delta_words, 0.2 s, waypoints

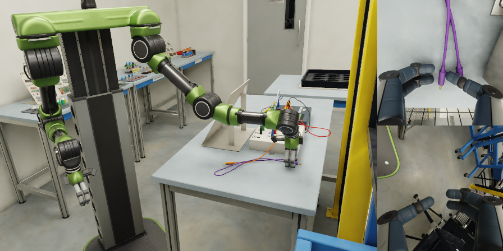R -465 698 994, 30 84 -46, 46 -55 -70, 20, tips 0 -19 129, 12 18 130, -12 18 131. L 397 645 1124, 5 100 -1, 50 -1 87, 18, tips 0 18 129, 12 -17 130, -12 -17 130. Base. Camera 1505, -3 36 93, 100 7 0

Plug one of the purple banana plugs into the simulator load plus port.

R right 0 open 1t500500500i500501500m500500500 L left 1 down 4 tipaway 0 open 1t500501501i500499500m500500500 B500500500
